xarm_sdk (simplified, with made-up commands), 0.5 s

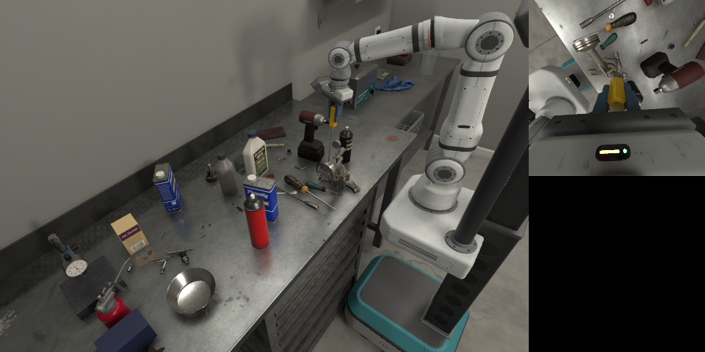R 436 102 310, 6 -1 -100, 94 -34 6, 25. Base. Camera -59 950 853, 56 -53 -64, -74 -67 -10
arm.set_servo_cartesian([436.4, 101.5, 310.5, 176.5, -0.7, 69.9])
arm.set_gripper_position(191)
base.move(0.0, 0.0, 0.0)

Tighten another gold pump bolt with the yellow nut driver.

arm.set_servo_cartesian([435.6, 100.9, 316.3, 176.4, -1.4, 61.9])
arm.set_gripper_position(116)
